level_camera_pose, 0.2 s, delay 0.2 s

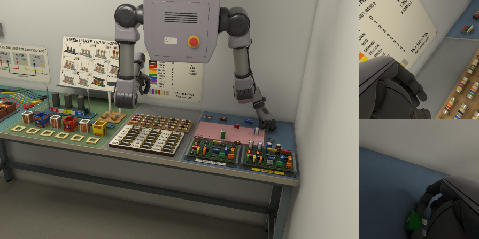R 515 863 1736, 2 100 -3, 62 -3 -78, 13, tips 16 26 108, 22 64 110, 5 43 71, -11 40 63, -27 38 57. L -177 686 1813, 0 100 0, -62 0 -78, 12, tips 15 -34 125, 22 -61 125, 5 -61 125, -11 -40 66, -27 -38 60. Base. Camera 844, 1 42 91, 100 -3 0
R629716684502600497562497422013t500500500i500500500m500500500r500500500l500500500 L456672703500600500438500422012t500500500i500500500m500500500r500500500l500500500 B500500500

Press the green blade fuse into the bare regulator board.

R629713684502600497562497422000t501503499i500495498m500500495r500500496l500500497 L458672703505600498440502420018t500504500i500496500m500496500
